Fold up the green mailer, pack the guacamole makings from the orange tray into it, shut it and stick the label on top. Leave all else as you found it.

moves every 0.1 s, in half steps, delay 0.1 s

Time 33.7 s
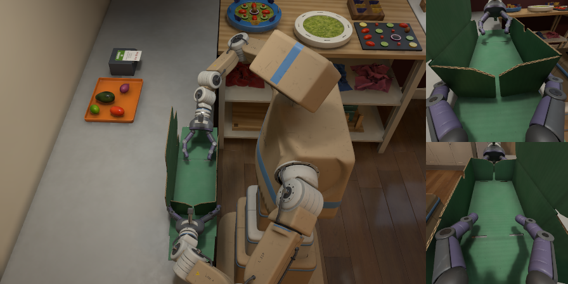C549 R492792495491544411400495507070t500456646i500543647e539740593 L488798435507535594600500493126t500587638i500414637e525752336

R530476625504458565500t500499499
R553486579505450575500
R568498521505450573500
R562512464502458558500t500500501
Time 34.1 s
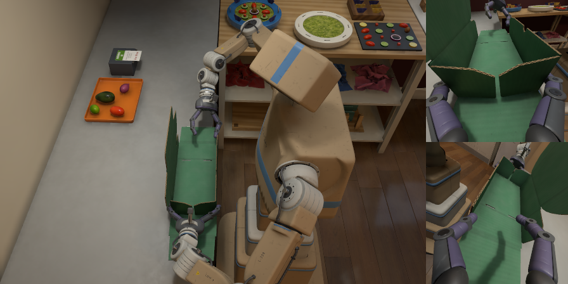C549 R501790512498545411417450476072t500455645i500543647e549732599 L488798435507535594600500493126t500586638i500414637e525752336

R541520434502468540500
R490514441502476522500
R445504465503480510500
R429498461501480506500
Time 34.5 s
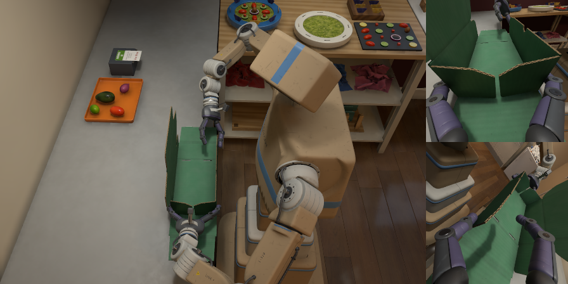C549 R499793501508546412436435460073t500454646i500543647e540737594 L488798435506535594600500493126t500586638i500413637e525752336

R437496446501478506500e399508440
R459494428501474512500
R484492420500470518500t500502500
R508492418498468522500t500503499
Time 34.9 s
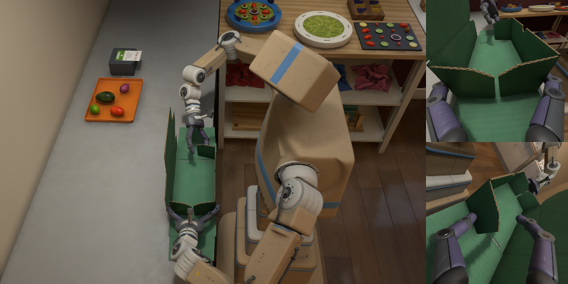C549 R492792486522548415452429448074t500453646i500543647e521739582 L488798435506535594600500493126t500585638i500413637e525752335

R528492422494468526500
R549492432493466527500t500504500
R560492443494468526500t500503500
R543494468494480516500
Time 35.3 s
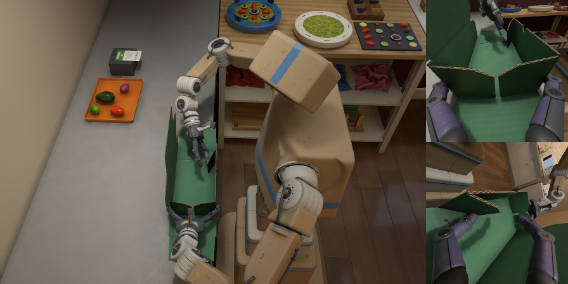C549 R500791474532549419476421443070t500457646i500543647e514739573 L488798435507535594600500493126t500585638i500413637e525752335

R513498493498496504500
R475500526503516488500
R447504553506532476500t500500501
R449504573505538470500t500499500
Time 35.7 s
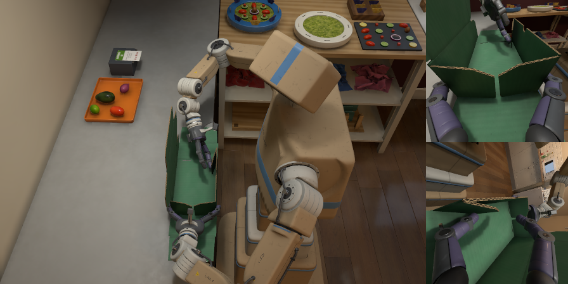C549 R495792479526548416463425445069t500457646i500543647e515740575 L488798435507535594600500493126t500586638i500414637e525752336

R464502587505540470500
R480482601500544478500t500498500e577482574
R494460608493544493500
R492448602489528531500
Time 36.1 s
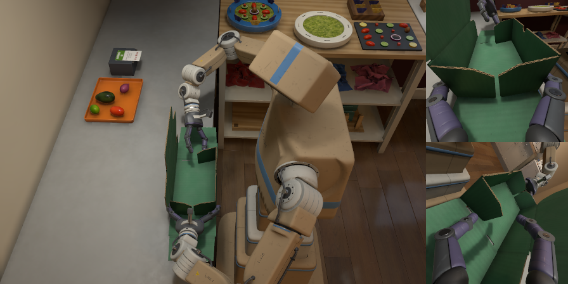C549 R490788497508545411441430459071t500456646i500544647e531736590 L488798435507535594600500493126t500586638i500413637e525752335

R485454591490508567500
R478472566496490586500 Li500523509
R478490542502480589500
R480506522506474585500
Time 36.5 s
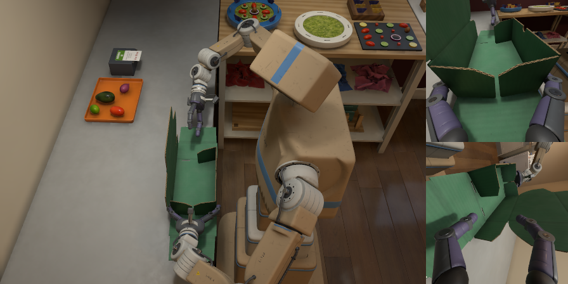C549 R485783512487539409495408461071t500455646i500544647e545732597 L488798435506535594600500493126t500586638i500414637e525752336

R480514516510472585500
R471518513510470587500
R461522512506468585500
R451528509502464581500
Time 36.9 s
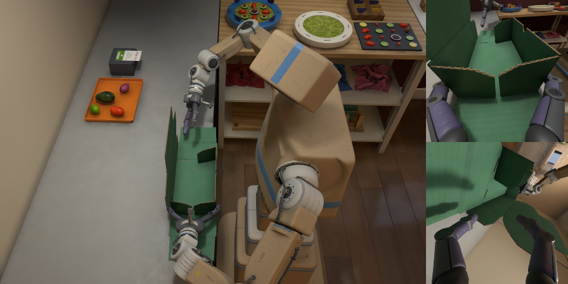C549 R479787515484536408550423461071t500455646i500544647e542735596 L488798435506535594600500493126t500586638i500414637e525752336

R446528501501464574500
R465520465502480540500e447516467
R497506429502504498500e475512484
R520490436502524460500
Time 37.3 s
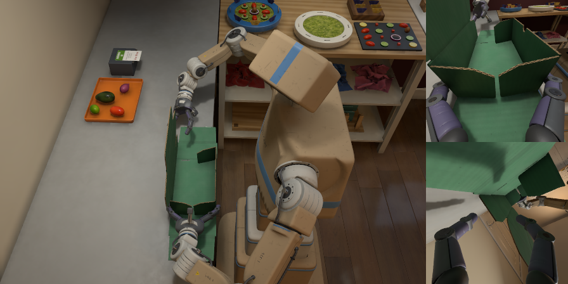C549 R472791509487532406575441470071t500455646i500544647e532738590 L488798435506535594600500493126t500586638i500414637e525752335

R533480465502536438500
R552482479501534448500
R565490476501526470500
R568496460501520488500t500501500
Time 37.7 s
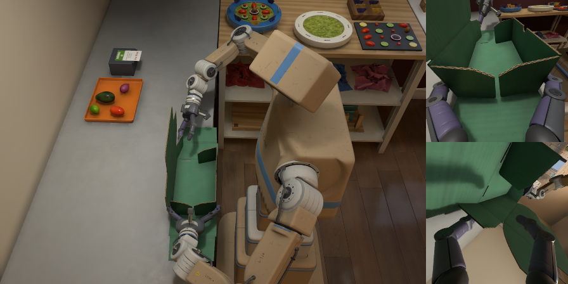C549 R481789502478539410543421456073t500454646i500544647e541737594 L488798435507535594600500492126t500586638i500414637e525752335

R559498445503516494500
R541496432501516492500t500502500
R515494423500516484500
R490494421496516478500
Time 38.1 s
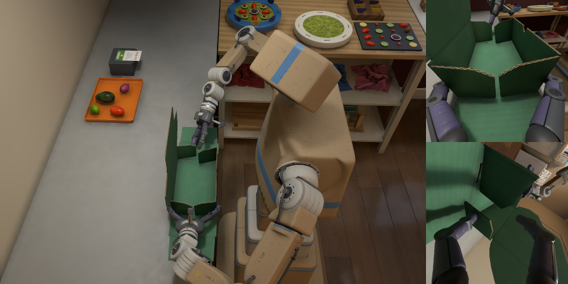C549 R489788489470542414531419450073t500454646i500544647e541741593 L488798435507535593600500492126t500586638i500414637e525752336

R469494427495516473500t500503500e432524453
R448494437493516471500e427514449
R442492452493514473500
R460492472496510482500t500502500
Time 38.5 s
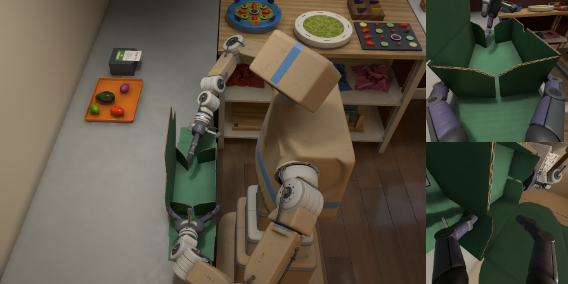C549 R478788475470544415506412452071t500456646i500544647e528745584 L488798435506535594600500493126t500586638i500414637e525752336

R485494491 Lt500484507i500524510
hold
hold
Rt500500499
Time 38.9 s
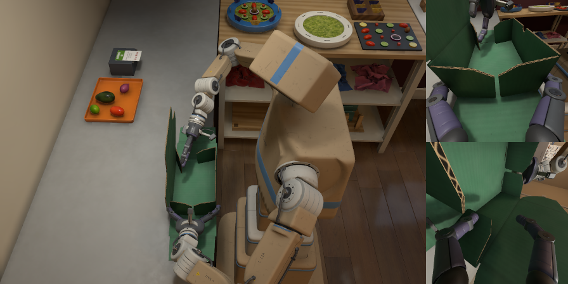C549 R478787475469544416505412452070t500457646i500544647e526745582 L488798435506535594600500493126t500586638i500414637e525752335

hold
Rt500499500 L504498500
R500500502 L506498501
hold
Rt500499500
hold
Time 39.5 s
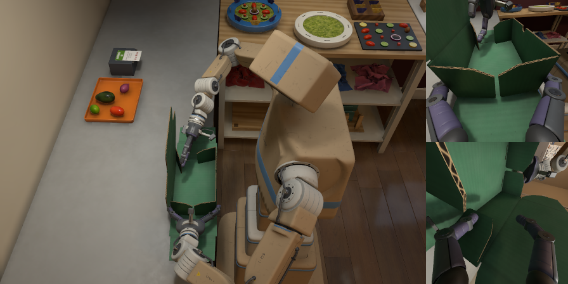C549 R477788475469544416505412452071t500456646i500544647e526745582 L488798435506535594600501493126t500586638i500413637e525752335

Rt500499500
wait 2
R521498514501496508500
R553500535504488522500
R569502559507482533500t500499501
R559504578509480537500
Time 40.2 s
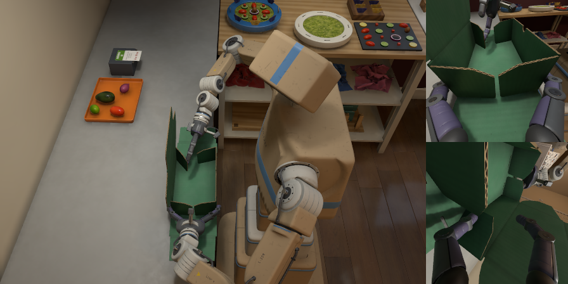C549 R486788482469543415519415450072t500455646i500544647e534744589 L488798435506535594600501493126t500586638i500413637e525752335

R530496583501490512500
R497482574485508468500t500501500
R484478561474526437500 Lt500485506i500526510
R499482552467540427500
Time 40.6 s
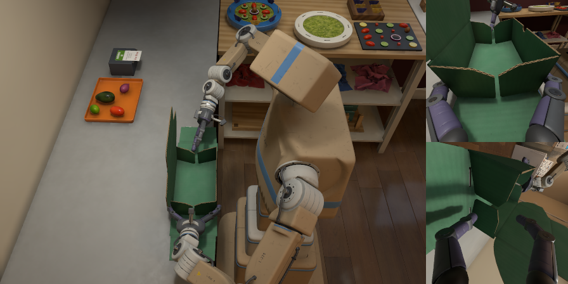C549 R488786497472540413505410457072t500455647i500544647e545737596 L488798435506535594600500493126t500586638i500414637e525752335

R522490542463548428500
R539494538462552432500
R543498534462554436500
R545498532462554436500
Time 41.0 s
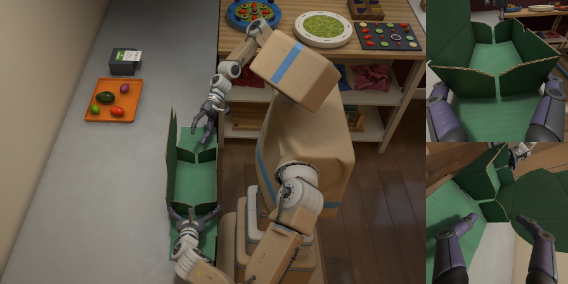C549 R494785506459535416449415490071t500456647i500544647e558733600 L488798435506535594600500493126t500586638i500414637e525752335

R547500531458552438500
R554504523452550439500
R561512512443548442500
R568518501437544450500
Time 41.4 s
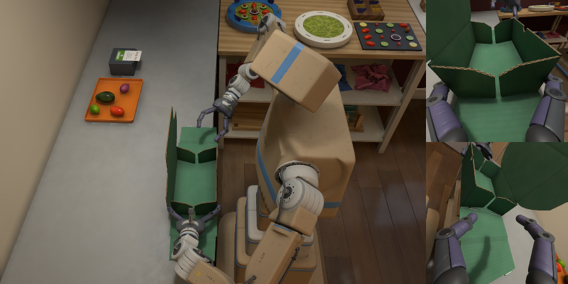C549 R504786511443529423422449538071t500456647i500544647e567729602 L488798435506535594600500493126t500586638i500414637e525752335

R575522495432544453500 Lt500492504i500512506
R577524493430544455500e508578481 Lt500499500i500500501
R575524493432544455500 Lt500501500i500499500
R575522491432544455500
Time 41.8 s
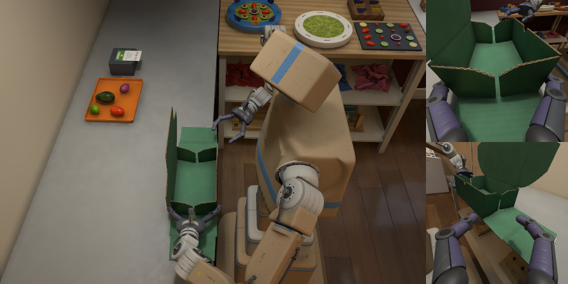C549 R519791510428515433433505574071t500456647i500544647e570743598 L488798435506535594600500493126t500588637i500411636e525752335

R553540493445534465500
R515574495469520483500
R490578499488508495500 Lt500496502i500505503
R488546501 Lt500495502
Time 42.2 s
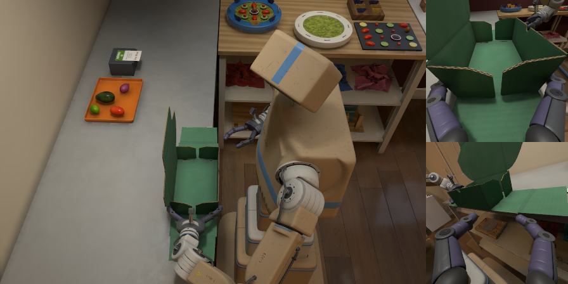C549 R524804510419511442448535578071t500456647i500544647e573760590 L488798435506535594600500493126t500591636i500409635e525752336

R496516500 Lt500494502i500506503
Lt500494503i500507504
R502500500 Lt500494503i500508504
Lt500494503i500508504
